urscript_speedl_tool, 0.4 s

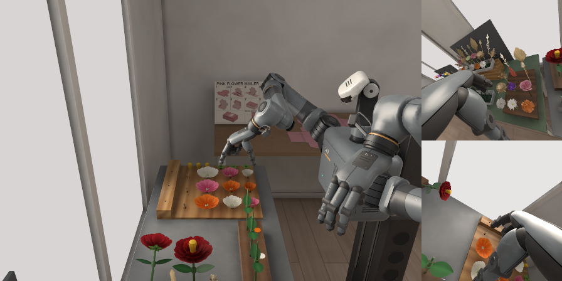R 94 612 1138, 0 100 1, -98 0 21, 71, tips 17 -13 122, 29 105 124, 6 44 75, -13 40 67. L 274 438 599, 0 100 0, 80 1 60, 96, tips 17 13 122, 29 -106 123, 6 -107 125, -18 -107 121. Base. Camera 910, 0 42 91, 100 1 0

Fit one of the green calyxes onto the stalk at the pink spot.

speedl(in_tool([-0.032, 0.042, 0.021, 0.00, 0.00, 0.01]), a=5) # right
rq_move(120) # right
set_thumb([0.000, 0.040, 0.002]) # right
set_index([-0.002, -0.035, 0.001]) # right
set_middle([0.000, 0.000, 0.000]) # right
set_ring([0.000, 0.000, 0.000]) # right
speedl(in_tool([0.000, 0.000, 0.000, 0.00, 0.00, 0.00]), a=5) # left
rq_move(0) # left
set_thumb([0.000, 0.000, 0.000]) # left
set_index([0.000, 0.000, 0.000]) # left
set_middle([0.000, 0.000, 0.000]) # left
set_ring([0.000, 0.000, 0.000]) # left
set_base([0.000, 0.000, 0.000])
